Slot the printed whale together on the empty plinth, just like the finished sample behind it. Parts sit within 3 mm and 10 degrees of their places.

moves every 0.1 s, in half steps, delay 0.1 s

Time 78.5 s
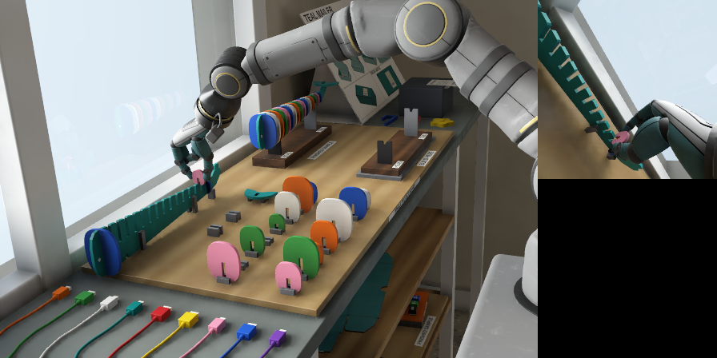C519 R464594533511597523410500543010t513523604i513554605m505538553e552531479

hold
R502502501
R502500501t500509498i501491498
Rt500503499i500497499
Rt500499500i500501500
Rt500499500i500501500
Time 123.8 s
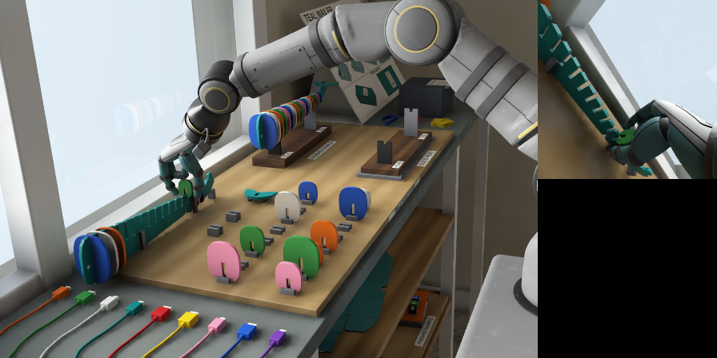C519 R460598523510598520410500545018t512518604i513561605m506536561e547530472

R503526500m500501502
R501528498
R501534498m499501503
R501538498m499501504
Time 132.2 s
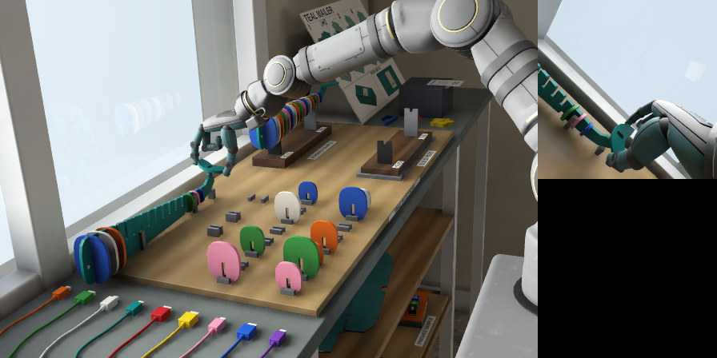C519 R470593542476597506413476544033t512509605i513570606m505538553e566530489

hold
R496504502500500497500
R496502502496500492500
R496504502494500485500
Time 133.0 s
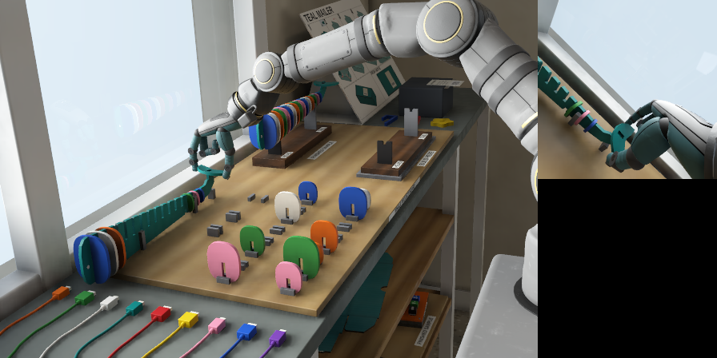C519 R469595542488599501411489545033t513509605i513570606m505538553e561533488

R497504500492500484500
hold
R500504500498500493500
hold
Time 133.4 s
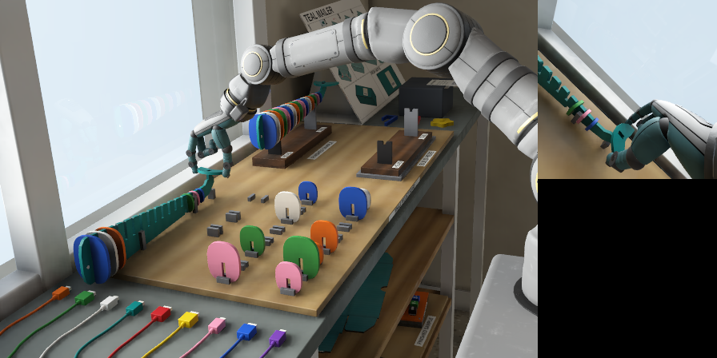C519 R469595542496600497411498545033t513509605i513570606m505538553e557536488

hold
R500504500498500499500t502514499
hold
hold
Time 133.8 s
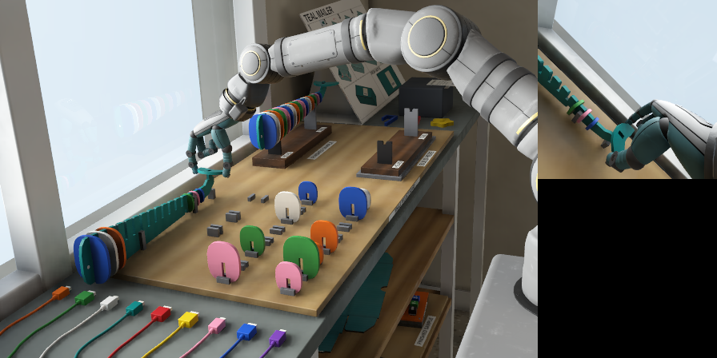C519 R469595542497600496410499544033t513509605i513570606m505538553e556537488

hold
Rt500507500i500493500
Rt499500500i501500500
Rt500499500i500501500
Rt500499500i500501500
Rt501498500i500502500
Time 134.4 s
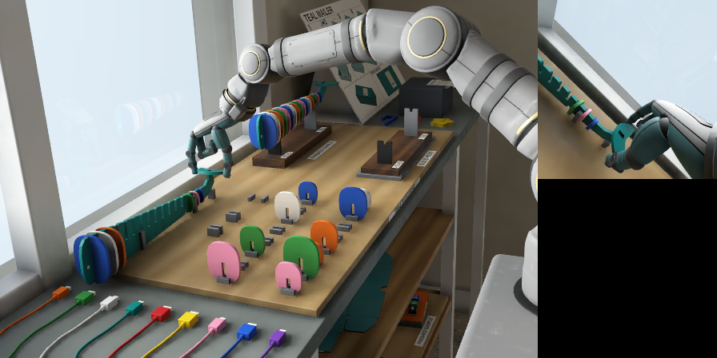C519 R469596542498600496410500544035t513507605i513572605m505538553e556537488

Rt500498500i500502500
R500494500t500498500
R500486500t500498500m500499504
R500478500m500500505
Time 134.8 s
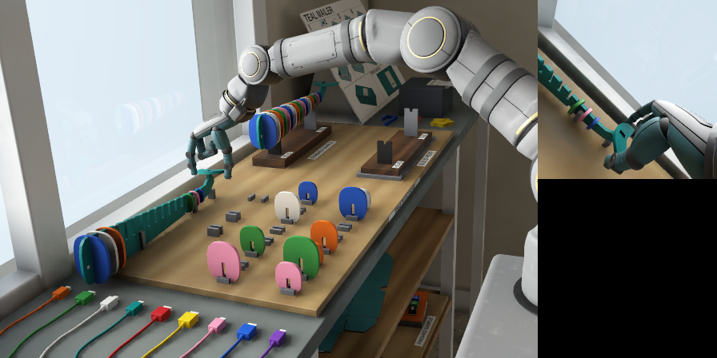C519 R469596542498600496410500544038t513506605i513574606m505538553e556537488

R500474500m500500505
R498478499t500505500i500495500m500499507
R498486496t499511500i500490500
R496494495500498500500i500489500
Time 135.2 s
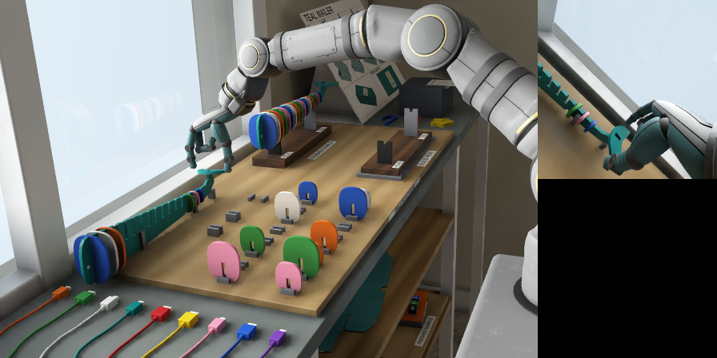C519 R469592542498600496410500544037t513505605i513573606m505537559e556536487

Rt500509500i500489500
Rt500509500i500494500
Ri500494500
Rt500504500i500495500
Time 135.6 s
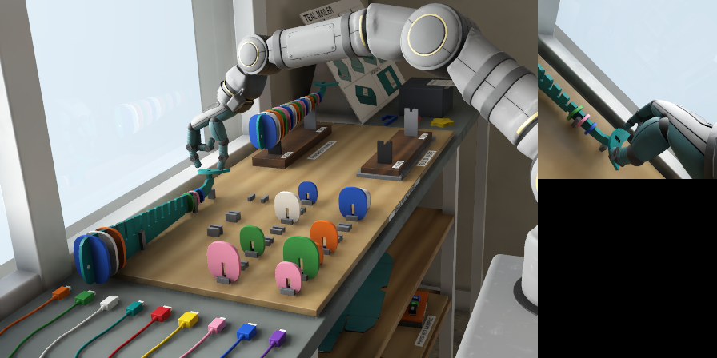C519 R468592542498600496410500544019t513517605i513560606m505536562e556536487

Rt500503499i500495499
Rt501515496i502485496m500500498
Rt500504499i500496499m500501500
R500502500t501509498i501491498m500500498
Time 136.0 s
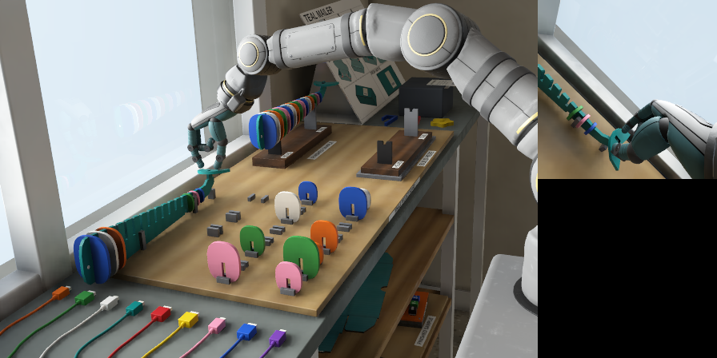C519 R468592542498600496410500544007t513525604i514552604m505536562e556536487

R500508500t499494502i498507502m500500501
R500514500i499507502
R500520500
R500524500
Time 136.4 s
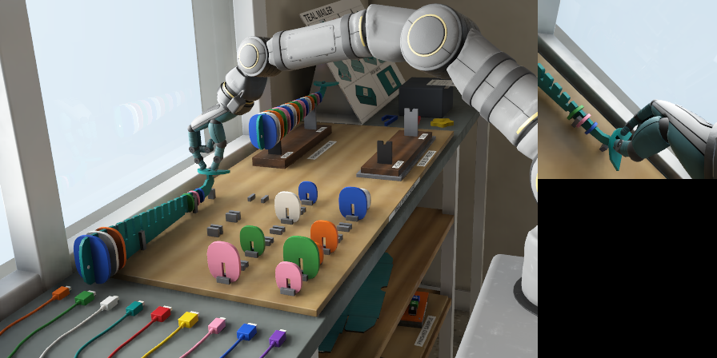C519 R468593542498600496410500544006t513526604i513552605m505536562e556537487

R500528500t500497500i499504500
R500526500t500496500
R500520500i499505500
R500520500500500497500i499505501
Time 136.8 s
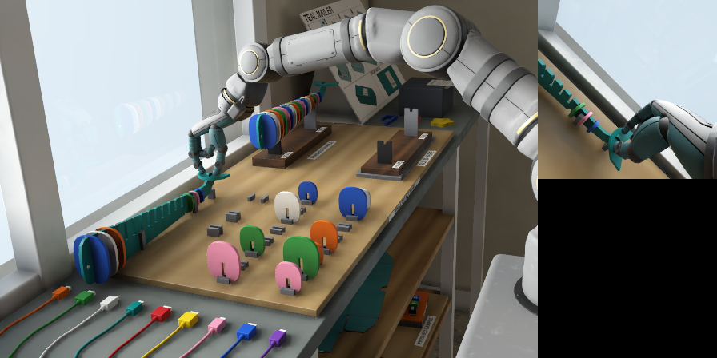C519 R468595541497600496410499544008t513524604i513553605m505536562e556537488

hold
R498520499t500502500i500500501
Rt501509498i501493498m500500498
Rt502515496i502487496m500500497
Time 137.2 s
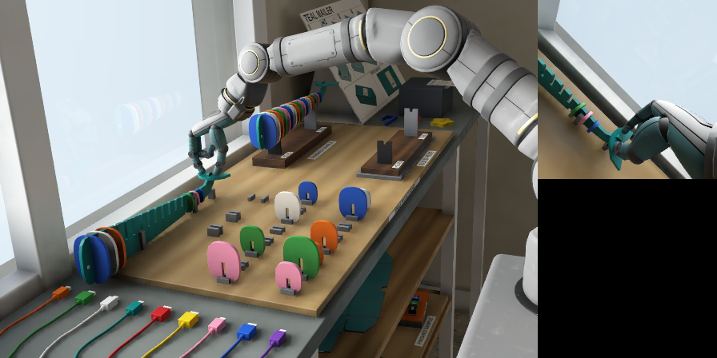C519 R468595541497600497410499544008t512524604i513553604m505536562e555537487

Rt502513497i502489497
Rt501505499i501497500m500500497
Rt500496502i499506503
Rt499492503i498509503m500500497
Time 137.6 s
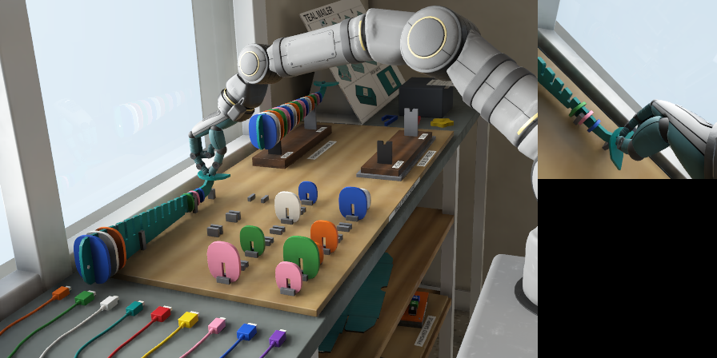C519 R468595542497600497410499544000t514533602i514545602m505537559e555537487

Rt499492502m500500499
R500514500m500500501
R500494500m500500503
R498472496t500495502i499506502m500500503
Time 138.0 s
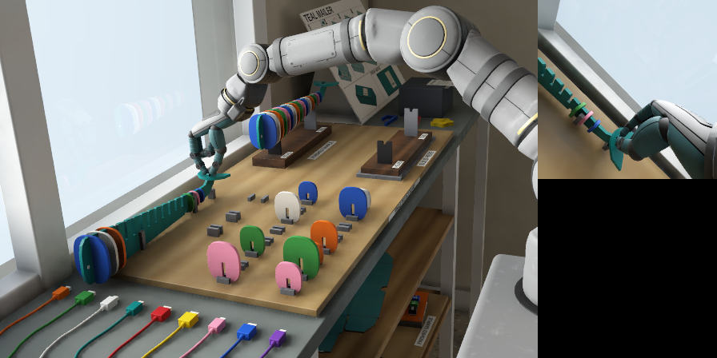C519 R468595541497600497410499544000t513531602i514547603m505537557e555537487

R487446475t500502500i500499500m500500501
R473428447t501507498i501494498m500500498
R458442413503500500500t500498501i500501501m500500502
R446468389m500500502
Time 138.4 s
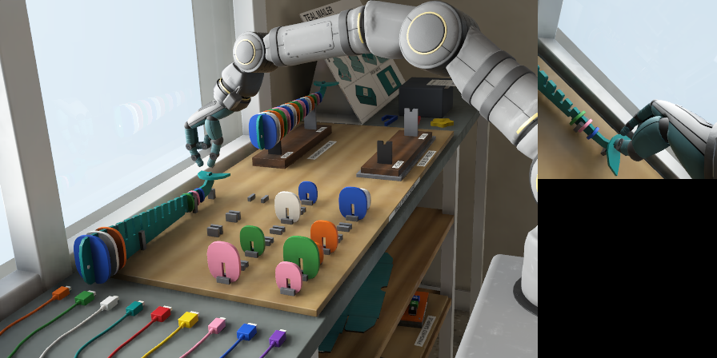C519 R467589538498600496410500544000t513531603i514548604m505537559e555535485

R438488376504500498500
R435496371m500500502
R435500368
R438500376501500498500
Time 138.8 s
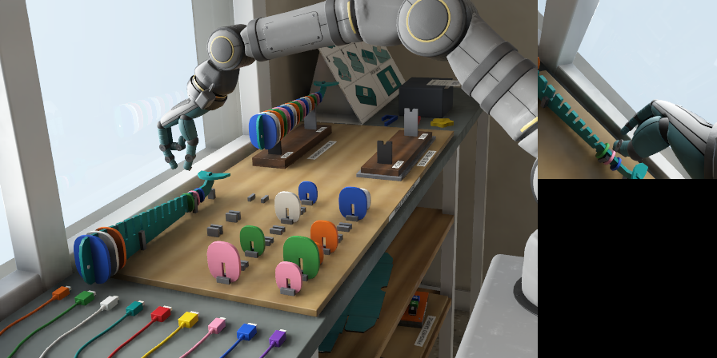C519 R457585520499600498410500544006t513526605i513552606m505536561e552528476

R458500413
hold
hold
hold
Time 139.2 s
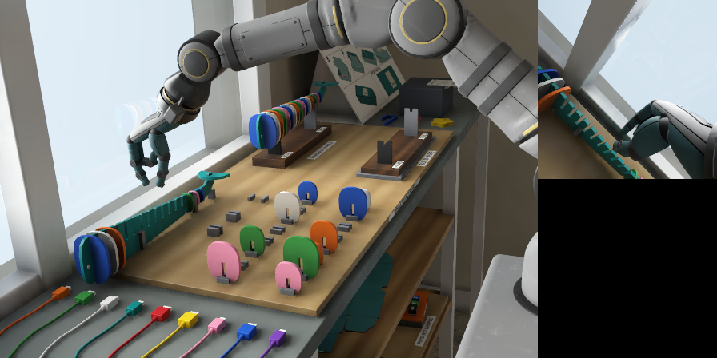C519 R450585504500600499410500544006t513526605i513552606m505536563e548527468

hold
R492500484
R484500468
R474508445503500500500
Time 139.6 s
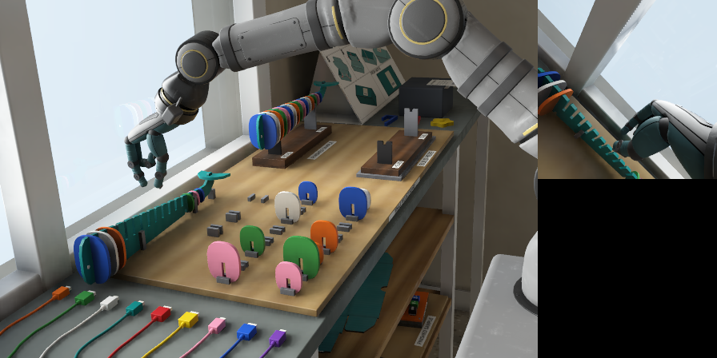C519 R449585502500600499410500544006t513526605i513552606m505536563e547527468

R468516436
R474528445
R484534465
R494528485
